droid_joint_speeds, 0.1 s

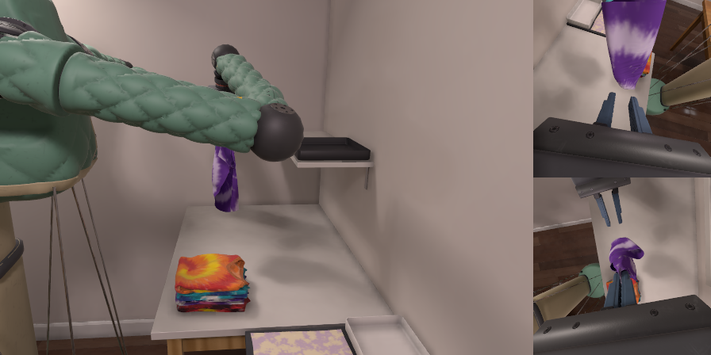R joints 75 9 -74 114 -102 94 11, 548 244 1298, 0 26 -97, 100 -1 0, 2. L joints 48 87 -66 122 118 -56 108, 549 390 1161, -1 -67 -74, -100 1 0, 24. Torso joints 934. Base. Camera 442 -1033 1472, 19 94 -27, 98 -19 2

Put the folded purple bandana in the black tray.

[0.03, -0.02, -0.03, -0.02, -0.01, 0.04, 0.01, 1.00, 0.00, 0.04, 0.02, -0.03, 0.06, -0.04, -0.07, 0.78, 0.000, 0.000, 0.000, 0.00]
